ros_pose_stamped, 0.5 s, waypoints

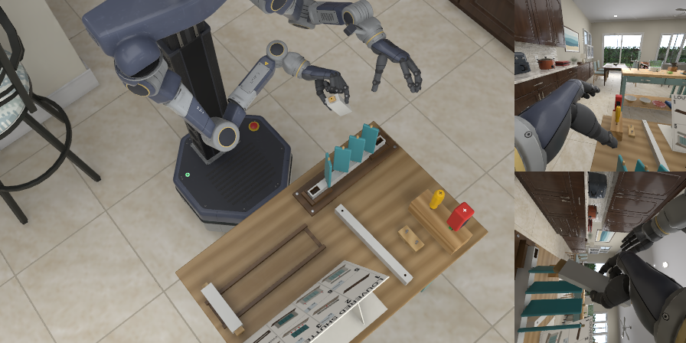R 384 224 246, 87 -24 -44, 42 84 36, 21, tips 16 23 124, 16 72 125, 6 45 63, -10 43 56, -22 42 51. L 499 323 362, 63 -46 -63, -77 -45 -44, 96, tips 15 12 123, 21 -106 124, 4 -106 125, -13 -107 122, -28 -104 102. Base. Camera 1029 -437 1779, -37 20 -91, 62 78 -8
right_pose: {position: {x: 0.3844, y: 0.2240, z: 0.2459}, orientation: {x: 0.283, y: 0.799, z: 0.036, w: 0.528}}
right_gripper: {position: 0.0205}
right_thumb: {thumb_x: 0.0157, thumb_y: 0.0229, thumb_z: 0.1243}
right_index: {index_x: 0.0162, index_y: 0.0719, index_z: 0.1252}
right_middle: {middle_x: 0.0065, middle_y: 0.0449, middle_z: 0.0626}
right_ring: {ring_x: -0.0099, ring_y: 0.0429, ring_z: 0.0559}
right_little: {little_x: -0.0218, little_y: 0.0418, little_z: 0.0506}
left_pose: {position: {x: 0.4993, y: 0.3230, z: 0.3623}, orientation: {x: 0.736, y: -0.523, z: 0.431, w: 0.006}}
left_gripper: {position: 0.0960}
left_thumb: {thumb_x: 0.0150, thumb_y: 0.0120, thumb_z: 0.1231}
left_index: {index_x: 0.0211, index_y: -0.1057, index_z: 0.1242}
left_middle: {middle_x: 0.0040, middle_y: -0.1062, middle_z: 0.1253}
left_ring: {ring_x: -0.0125, ring_y: -0.1069, ring_z: 0.1216}
left_little: {little_x: -0.0282, little_y: -0.1044, little_z: 0.1022}
base: {forward: 0.0000, left: 0.0000, turn_left: 0.000}

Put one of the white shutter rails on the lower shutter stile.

right_pose: {position: {x: 0.4619, y: 0.2903, z: 0.2159}, orientation: {x: 0.104, y: 0.807, z: 0.018, w: 0.580}}
right_gripper: {position: 0.0046}
right_thumb: {thumb_x: 0.0173, thumb_y: 0.0448, thumb_z: 0.1184}
right_index: {index_x: 0.0183, index_y: 0.0503, index_z: 0.1191}
right_middle: {middle_x: 0.0065, middle_y: 0.0449, middle_z: 0.0625}
right_ring: {ring_x: -0.0100, ring_y: 0.0432, ring_z: 0.0558}
right_little: {little_x: -0.0214, little_y: 0.0418, little_z: 0.0505}
left_pose: {position: {x: 0.4990, y: 0.3224, z: 0.3626}, orientation: {x: 0.735, y: -0.523, z: 0.431, w: 0.006}}
left_thumb: {thumb_x: 0.0150, thumb_y: 0.0119, thumb_z: 0.1231}
left_index: {index_x: 0.0211, index_y: -0.1056, index_z: 0.1242}
base: {forward: -0.0001, left: 0.0000, turn_left: 0.000}
